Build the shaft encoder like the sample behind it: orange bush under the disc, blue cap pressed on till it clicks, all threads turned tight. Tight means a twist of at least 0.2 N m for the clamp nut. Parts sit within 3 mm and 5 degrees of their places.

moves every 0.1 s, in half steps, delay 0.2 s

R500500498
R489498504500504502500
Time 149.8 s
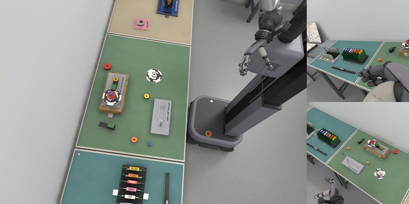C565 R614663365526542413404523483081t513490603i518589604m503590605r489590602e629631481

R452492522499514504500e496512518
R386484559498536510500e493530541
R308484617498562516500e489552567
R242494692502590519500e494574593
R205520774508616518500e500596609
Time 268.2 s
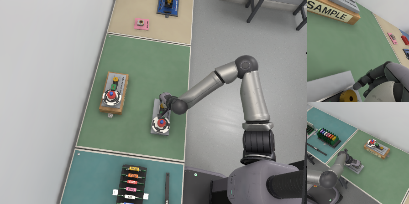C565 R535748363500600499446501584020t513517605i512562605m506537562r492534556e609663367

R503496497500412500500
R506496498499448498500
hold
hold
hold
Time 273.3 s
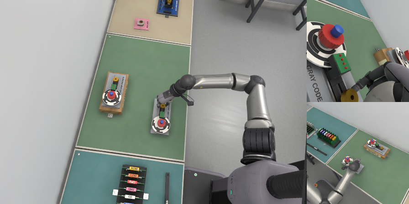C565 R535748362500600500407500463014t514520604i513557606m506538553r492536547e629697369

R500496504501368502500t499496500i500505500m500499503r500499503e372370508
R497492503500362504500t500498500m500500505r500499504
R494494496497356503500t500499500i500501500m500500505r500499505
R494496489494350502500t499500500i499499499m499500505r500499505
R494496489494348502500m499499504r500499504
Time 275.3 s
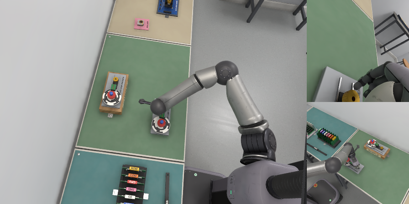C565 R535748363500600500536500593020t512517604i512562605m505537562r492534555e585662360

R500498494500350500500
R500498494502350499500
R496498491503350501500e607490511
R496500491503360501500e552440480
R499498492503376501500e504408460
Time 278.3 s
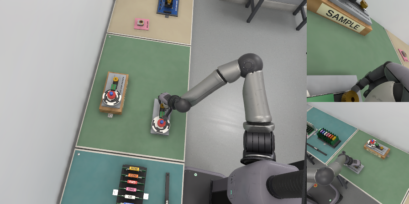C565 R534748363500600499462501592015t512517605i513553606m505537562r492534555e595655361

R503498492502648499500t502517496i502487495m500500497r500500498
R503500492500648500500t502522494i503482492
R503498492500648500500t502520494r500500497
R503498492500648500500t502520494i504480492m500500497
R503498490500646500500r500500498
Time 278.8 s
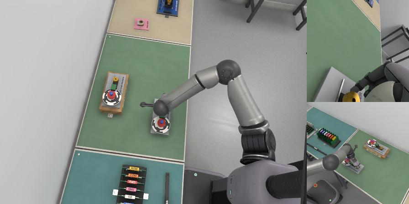C565 R534748364500600500559500581011t512521604i513552605m505537560r492534553e578660355

R501498491498646501500m500500497r500500498
R500498494498648501500t505518495i497480491m500500497r500500498
R500498496498648501500
R500498494498648501500t509517495m500500498r500500498
R496496491500648500500t506517495i502479492m500501498
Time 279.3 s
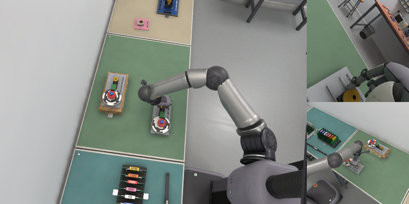C565 R535748363500600501600500493009t510523604i517552606m505537555r492534550e574668356

R493498492500648500500t502518494i504480492r500501498e561524543
R492498497500648500500t499517495e586528553
R496498500501648502500
R497498499501650502500t499517495i497478491r499501499
R497496499501650502500
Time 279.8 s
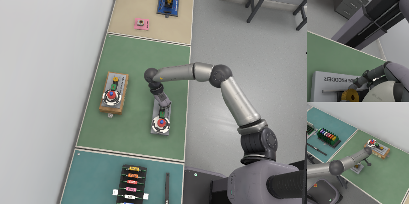C565 R535748362501600501547500412010t515523604i521552606m505538553r492535548e586673364

R495498498499650503500t505516495i497478490r500501499
R494498500499648503500i502478491r500501500e656566526
R495500498499644503500
R494500496500640504500
R490498497500628506500t503513496
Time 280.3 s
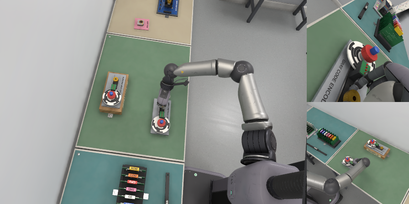C565 R535748362503600501450502414009t514525604i515555606m505538553r491536547e615681371

R489496500503612507500t500510497
R489496506503580507500
Rt497508497i502481491
R495494508t496509496i501485493
Rt497511496i502485493
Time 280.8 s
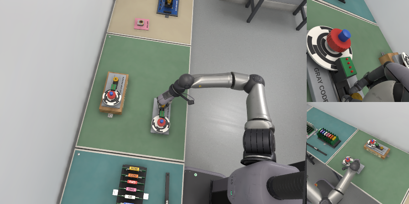C565 R535749361502600499404501472000t518532602i515546604m505538553r491536547e630699368

R498492505503502503500i503486494
hold
Ri502487494
Rt498506498
Rt495489504i498509502m500499507r500498506
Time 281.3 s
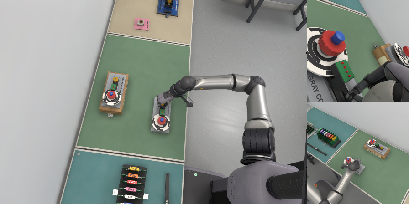C565 R535748362501600499402500478000t517538600i514543603m505538553r491536547e630699368

R497490499i497509502
R497484499t494488504m500500506r500499505
R498476501t493489503i498505501m500500502r500499504
R500470500t493492502i499501500m500500502
R499470498t493494501
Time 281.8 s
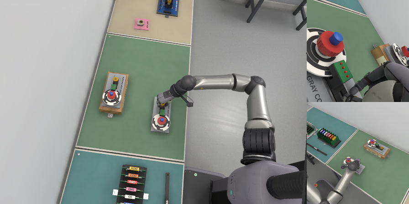C565 R535747362501600499402500478003t517529604i513552606m505537560r491534553e631699368

R498472494t498499500
R498480494t501502500m500500501
Rt502503500
R499494498
Rt501502499
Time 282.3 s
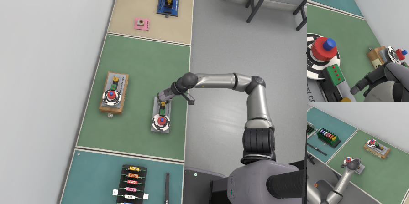C565 R535742362500600500403500477008t511524605i513552606m505537562r491534555e631699368

hold
hold
Rt501498500i500502500
Rt501490500i500510500
Rt500490500i500509500
Rt500493500
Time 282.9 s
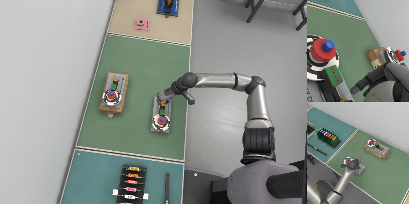C565 R534742362500600500403500477009t513524604i513555606m505537562r491534555e631699368

hold
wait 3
R500500506
R501502513
R501508515
R501514513
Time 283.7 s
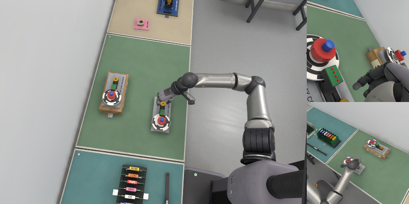C565 R535742363500600500403500477020t513517604i513561606m505537562r491534555e631700368

R500520506
R501524502
R500524500
R499524498
hold
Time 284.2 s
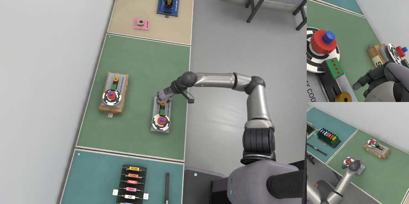C565 R535745365500600500403500477020t513517604i513561606m505537562r491534555e631700368

R499508498
hold
hold
hold
R501500497500484500500
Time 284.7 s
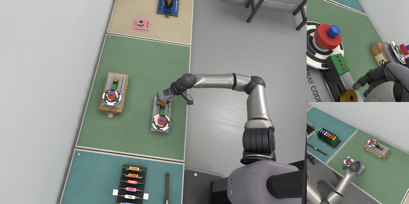C565 R535748365500600500403500477020t513517604i513561606m505537562r491534555e631700368

R501502497500464500500
R501502497499430498500
R501502497499402498500
R501498502500382500500e396372518
R500494504501374502500
R496492501500366504500
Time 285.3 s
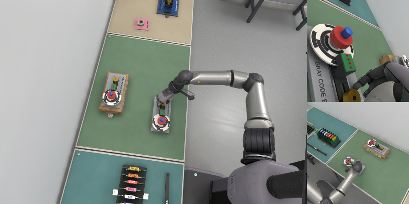C565 R535749365502600500419502442020t513517604i513561606m505537562r491534555e622688371

R492494495497358503500
R492496490495354504500
R494498489494350502500
R496498491496350501500
R500498494497350499500
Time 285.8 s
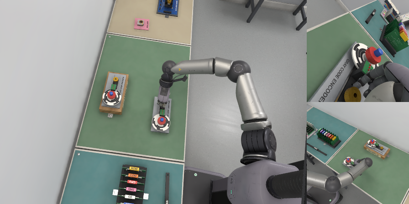C565 R535748366501600502498502400020t513517604i513562606m505537562r491534555e594674367

R500498496497350499500
R501498497499350498500
R500498500499350498500e452476465
R500496500499352498500
R500496500499352498500
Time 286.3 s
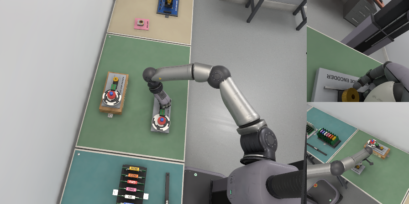C565 R535749365500600500585501447020t513517604i513562606m505537562r491534555e577673359

R499496498500352500500
R500496500500350500500
R499496498500350500500
R501498497500350500500
R499498496500350500500
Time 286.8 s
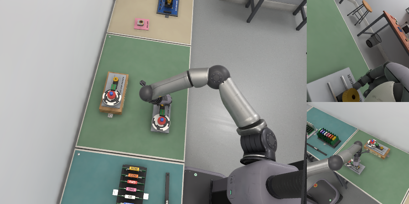C565 R535748366500600500589500545020t513517604i513562606m505537562r491534555e578665358

R499498496500350500500
R499498496502350499500
R500498494502352499500
R500498494500352500500
R499498492500350500500e627512531
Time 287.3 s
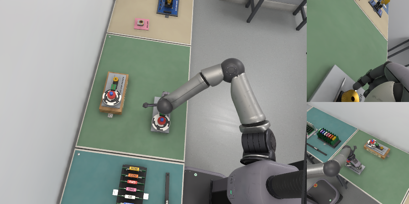C565 R535748366500600500508500600020t513517604i513562606m505537562r491534555e594661363

R496500491501350502500e596480506
R498500490503358501500e547436478
R500498494503376501500e507422463
R503496497500408500500
R504496499500446500500
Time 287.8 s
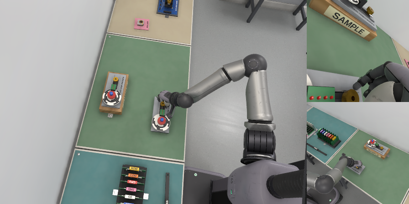C565 R534749365500600500420500560020t513517604i513562606m505537562r491534555e609655364

hold
hold
R501498497
hold
hold
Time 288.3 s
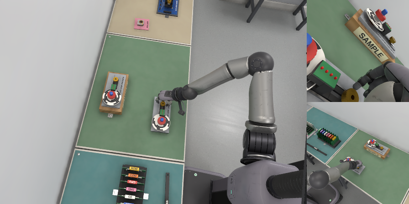C565 R535748365500600500405500532020t513517604i513562606m505537562r491534555e609650361

Rt500505500i500494500
R499498498500506500500
R497498499500524500500t500505500i500494500
R500498500499548498500t500504500i500494500e488506502
R500500500500584500500i500495499e470508501
R498500501500614500500t501511497i501489496m500500498r500501498
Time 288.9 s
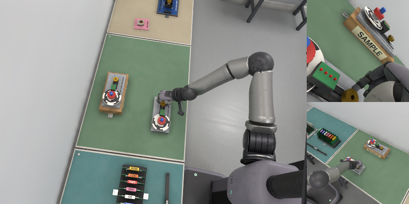C565 R535748365500600500409500542013t512521605i513556606m505537562r491534555e608651362

R499500498500634500500t503519494i503483493m500500497r500500497
R499498498500642500500t503521493i503483493
R501498497502646499500t504522493i503483494m500500497r500500498
R501498497502648499500r500500498
R501498497502648499500t504521493m500500497r500500498
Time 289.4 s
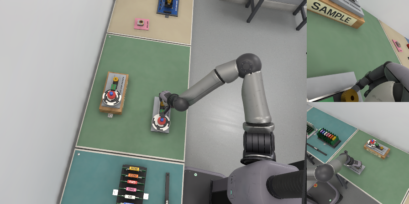C565 R535748366500600499473501596011t511521604i513553605m505537559r491534552e594653360

R499498496502648499500t505521493r500500498
R499498496502648499500
R499498496500650500500m500500498r500501498
R499498496500650500500
R499498498500650500500
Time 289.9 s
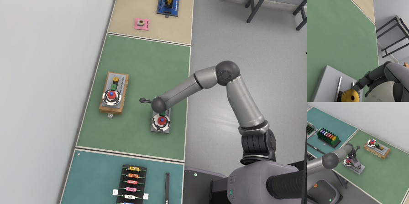C565 R535748366500600500568500574011t511522604i514554605m505537556r491534549e578658354

R499498498500648500500t506521494m500501498r500501498
R497496499501648502500
R497496499501648502500e514548527
R499498498500648500500
R500498500500650500500
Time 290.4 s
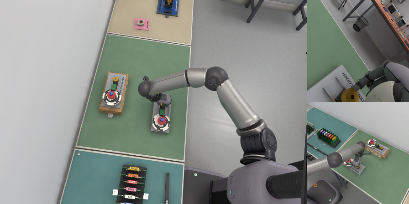C565 R535748365500600500598500482011t513523604i514555605m505538553r491536547e574668355

R500498500500650500500e563528547
R500498500500650500500e586524553
R500498500500650500500e609528557
R500496500500650500500
R500496500500650500500
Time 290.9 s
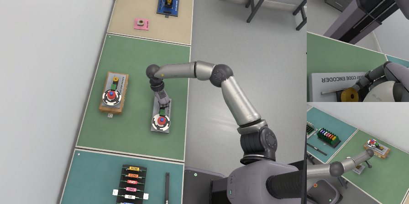C565 R535749365500600501536501407011t513523604i514555605m505538553r491536547e586673364

R503498501501650502500
R502498499501648502500
R500500496499646503500t504517494i503479493r500501500
R497500493498642505500e639630494
R495498493498628505500t504514495i502477492e609624482
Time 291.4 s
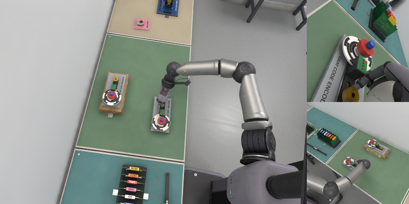C565 R535748366502600502439503421009t513526604i514558606m505538553r491536547e615681371

R496496495500610506500t505516494i501477491e575594478
R497494497502578506500i501479492
hold
R497496499
hold
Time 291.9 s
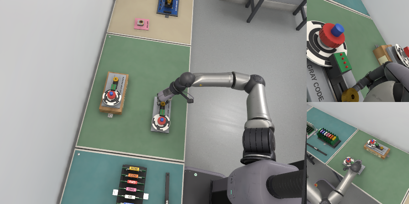C565 R535749365500600499403500477011t515523604i512555605m505538553r491537547e630699368

Rt501519494
hold
R499496496500498500500t500516495i502485495
R499498496500486500500t500506499i501494499
R499498496500466500500t501499500i500501500
R500500496499432498500t501498500i500502500
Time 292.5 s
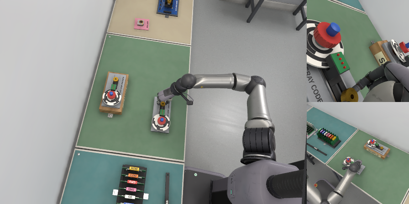C565 R535748365500600500402500479011t515523604i512555605m505538553r491537547e631699368

R501502497501402497500t500497500i500503500
R503500501500380500500t500497500i500504500
R502496506501368502500t499497500i500504500m500499504r500498503e370376507
R497492503499360503500t498498500m500498506r500499504
R493492494497354503500m500499506r500499504
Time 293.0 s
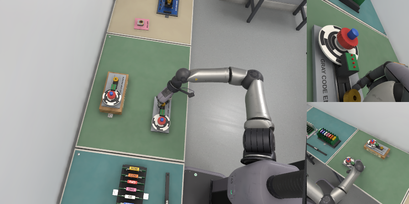C565 R536749365502600501428502430018t515519605i512560605m505538553r491536547e617683371

R492494490495350504500t498499500m500500505r500499505
R494498489494350502500m500500504
R497498493496350500500r500499504
R500498494496350500500
R500498496497350499500
